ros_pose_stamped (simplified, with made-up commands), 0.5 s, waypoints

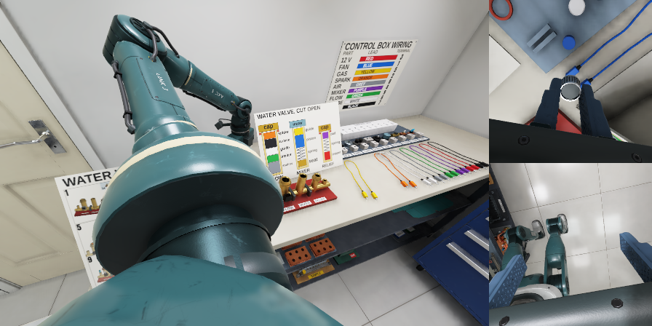R 309 -280 368, 0 0 -100, 0 -100 0, 110. L 222 601 122, 0 -1 -100, 82 57 0, 22. Base. Head 71 38. Camera 58 82 533, 26 74 -62, 95 -33 0
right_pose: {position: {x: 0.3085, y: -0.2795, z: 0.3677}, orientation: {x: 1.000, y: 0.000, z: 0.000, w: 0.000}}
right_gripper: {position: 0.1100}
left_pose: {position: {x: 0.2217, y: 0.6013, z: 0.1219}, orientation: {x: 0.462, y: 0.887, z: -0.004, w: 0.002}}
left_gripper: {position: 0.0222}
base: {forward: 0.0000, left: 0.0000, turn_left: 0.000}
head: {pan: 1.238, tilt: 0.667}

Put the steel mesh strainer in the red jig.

right_pose: {position: {x: 0.3085, y: -0.2796, z: 0.3679}, orientation: {x: 1.000, y: 0.000, z: 0.000, w: -0.001}}
left_pose: {position: {x: 0.3006, y: 0.4879, z: 0.1558}, orientation: {x: 0.373, y: 0.928, z: -0.006, w: 0.000}}
left_gripper: {position: 0.0138}
